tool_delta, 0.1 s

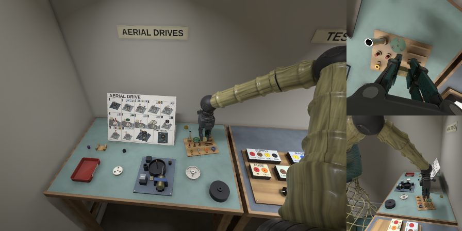R 180 731 702, 0 100 0, 99 0 12, 23. Base. Head -28 39. Camera 1633, 0 63 77, 100 0 0

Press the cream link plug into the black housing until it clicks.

R489445500500500504489 B500500499
